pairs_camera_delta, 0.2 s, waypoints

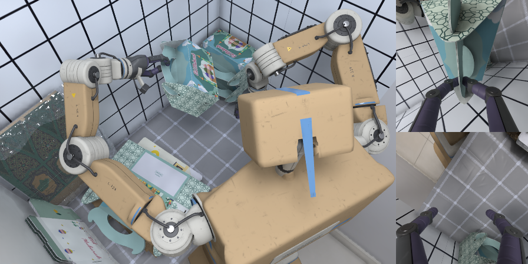R 203 -57 1101, 7 56 83, -99 -8 14, 95, tips 0 -56 146, 0 55 147. L -106 -217 972, 68 -22 70, -54 49 68, 0, tips 0 6 145, 0 -5 146. Base. Camera 1850, -3 -53 -85

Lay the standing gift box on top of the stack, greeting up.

R: position x=+0 y=+0 z=+0 grip=-1 index index_x=+0 index_y=+0 index_z=+0 | L: position x=+21 y=-17 z=+0 rotation rx=+1.6 ry=+3.7 rz=-12.4 thumb thumb_x=+0 thumb_y=-26 thumb_z=-17 index index_x=+0 index_y=+38 index_z=-28 | base forward=+0 left=+0 turn_left=+0.0
